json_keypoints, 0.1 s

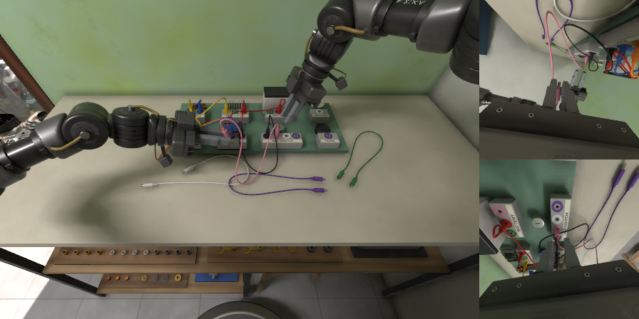R 633 -134 124, -8 33 -94, -97 -25 0, 20. L 518 38 149, 11 -96 -27, 99 12 0, 11. Base. Camera 128 0 535, 64 0 -77, 0 -100 0
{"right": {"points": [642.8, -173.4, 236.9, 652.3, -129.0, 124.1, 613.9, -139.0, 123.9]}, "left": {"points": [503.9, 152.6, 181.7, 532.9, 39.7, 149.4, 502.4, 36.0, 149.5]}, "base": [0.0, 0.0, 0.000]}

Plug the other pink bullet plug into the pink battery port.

{"right": {"points": [592.0, -156.9, 270.8, 616.9, -116.7, 157.4, 563.4, -118.8, 157.5]}, "left": {"points": [494.0, 128.4, 170.8, 527.5, 17.2, 139.2, 507.9, 13.1, 139.2]}}
